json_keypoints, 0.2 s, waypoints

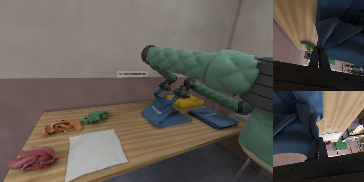R 654 61 197, 0 72 -70, -100 -4 -4, 4. L 857 68 197, 0 72 -70, -100 0 0, 4. Base. Camera -50 702 531, 87 -40 -28, -40 -91 7
{"right": {"points": [653.8, -24.9, 280.7, 665.5, 61.4, 197.4, 641.8, 60.4, 196.4]}, "left": {"points": [856.8, -17.6, 281.1, 844.7, 68.5, 197.5, 869.0, 68.4, 197.5]}, "base": [0.0, 0.0, 0.000]}

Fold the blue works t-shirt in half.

{"right": {"points": [655.4, -49.7, 262.7, 664.8, 37.2, 179.8, 644.8, 36.3, 179.1]}, "left": {"points": [857.5, -41.6, 264.7, 848.0, 44.4, 181.0, 868.0, 44.3, 181.0]}, "base": [0.1, -0.2, 0.000]}
